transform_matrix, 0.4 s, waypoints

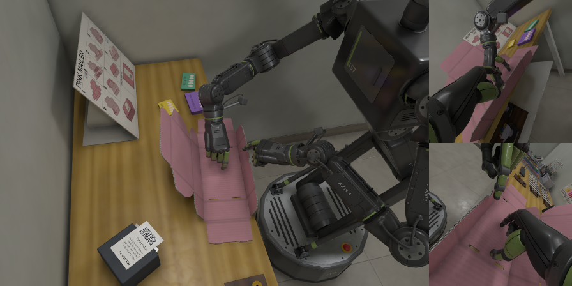R 477 -37 777, -1 1 -100, 2 100 1, 42, tips 13 7 124, 15 85 126, 6 43 73, -10 40 64, -21 39 59. L 375 46 834, 23 -18 -96, -71 64 -29, 0, tips 32 -78 95, 28 -106 123, 5 -40 64, -10 -38 58, -22 -37 54. Base. Camera 688 620 1680, -17 -62 -77, -97 23 4
right matrix: -1.000 0.018 -0.005 0.477 0.018 1.000 0.011 -0.037 0.005 0.011 -1.000 0.777; gripper: 0.042; thumb: 0.013 0.007 0.124; index: 0.015 0.085 0.126; middle: 0.006 0.043 0.073; ring: -0.010 0.040 0.064; little: -0.021 0.039 0.059
left matrix: -0.663 -0.713 0.229 0.375 -0.749 0.637 -0.184 0.046 -0.015 -0.294 -0.956 0.834; gripper: 0.000; thumb: 0.032 -0.078 0.095; index: 0.028 -0.106 0.123; middle: 0.005 -0.040 0.064; ring: -0.010 -0.038 0.058; little: -0.022 -0.037 0.054
base: 0.000 0.000 0.000

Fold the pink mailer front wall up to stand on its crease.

right matrix: -1.000 0.019 -0.012 0.475 0.019 1.000 0.018 -0.037 0.013 0.018 -1.000 0.770; gripper: 0.041; thumb: 0.015 0.009 0.125; middle: 0.006 0.044 0.072; little: -0.021 0.039 0.058
left matrix: -0.671 -0.728 0.142 0.404 -0.742 0.662 -0.110 0.136 -0.014 -0.179 -0.984 0.857; thumb: 0.033 -0.078 0.095; index: 0.029 -0.109 0.122
